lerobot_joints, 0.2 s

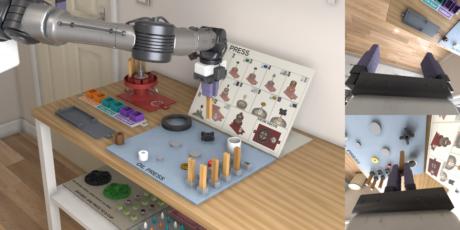R joints 51 90 -65 91 89 -76 -68, 389 -633 198, 1 0 -100, 94 -35 1, 11. L joints 98 13 -81 113 102 -97 94, 378 -30 387, 0 0 -100, -12 -99 0, 94. Torso joints 460. Base. Camera -989 -1202 837, 80 41 -44, 46 -89 1
{"right_j1.pos": 51.0, "right_j2.pos": 89.8, "right_j3.pos": -65.0, "right_j4.pos": 91.1, "right_j5.pos": 89.4, "right_j6.pos": -75.7, "right_j7.pos": -67.9, "right_grip.pos": 12, "left_j1.pos": 98.2, "left_j2.pos": 13.5, "left_j3.pos": -81.2, "left_j4.pos": 112.7, "left_j5.pos": 101.5, "left_j6.pos": -97.0, "left_j7.pos": 93.7, "left_grip.pos": 100, "t1.pos": 460.2, "forward.pos": 0.0, "left.pos": 0.0, "turn_left.pos": 0.0}

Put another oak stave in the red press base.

{"right_j1.pos": 54.3, "right_j2.pos": 86.2, "right_j3.pos": -64.3, "right_j4.pos": 95.6, "right_j5.pos": 86.8, "right_j6.pos": -80.1, "right_j7.pos": -60.2, "right_grip.pos": 0, "left_j1.pos": 98.1, "left_j2.pos": 13.5, "left_j3.pos": -81.3, "left_j4.pos": 112.8, "left_j5.pos": 101.3, "left_j6.pos": -96.8, "left_j7.pos": 93.7, "left_grip.pos": 100, "t1.pos": 462.2, "forward.pos": 0.0, "left.pos": 0.2, "turn_left.pos": 0.0}
